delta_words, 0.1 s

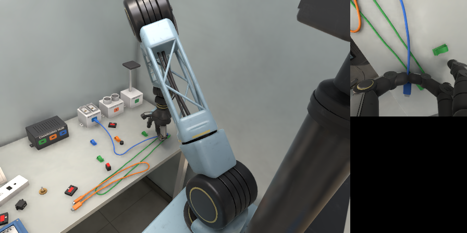R 21 825 972, 1 100 0, -33 1 94, 0, tips 0 -12 158, 30 96 176, 0 8 161, -30 96 176. Base. Camera 879, 7 58 81, 99 -12 0

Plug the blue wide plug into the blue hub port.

R left 2 up 2 ccw 1t500514491i500498501m500476483r500498501 B500500500
